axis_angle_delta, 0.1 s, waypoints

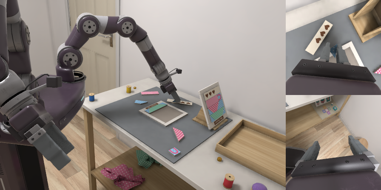R 286 -383 1095, 67 -12 -73, 31 -85 42, 94. L 567 404 869, 53 16 -83, 27 -96 -1, 24. Base. Camera 486 -746 1432, -9 90 -44, 99 12 5

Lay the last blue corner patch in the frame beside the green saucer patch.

right position: 0.0 0.1 0.1; rotation: -0.16 -0.99 -0.01 0.2
left position: -3.8 -0.6 -1.4; rotation: 0.00 0.08 -1.00 8.0; gripper: 1.8
base: 0.0 0.0 0.0
